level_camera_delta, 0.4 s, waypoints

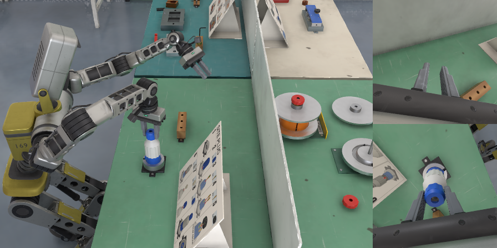R -150 1050 1203, 0 100 0, -92 0 40, 38. L 68 1033 1572, 63 57 -52, -64 0 -77, 23. Base. Camera 1214, -1 64 77, 100 2 0

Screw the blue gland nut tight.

R500500500500500500515 L500500500 B500500500
